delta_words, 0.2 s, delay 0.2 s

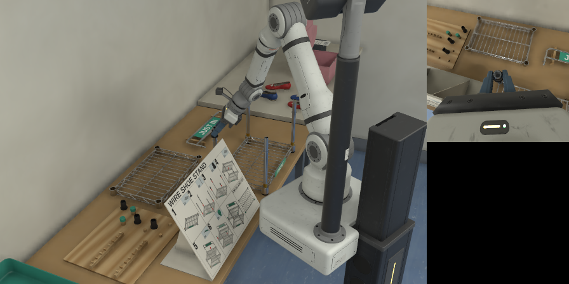R -27 958 1697, -61 79 6, 9 0 100, 20. Base. Camera 1196, -2 51 86, 100 3 0

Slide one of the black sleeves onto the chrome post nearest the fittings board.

R down 11 close 5 B500500500
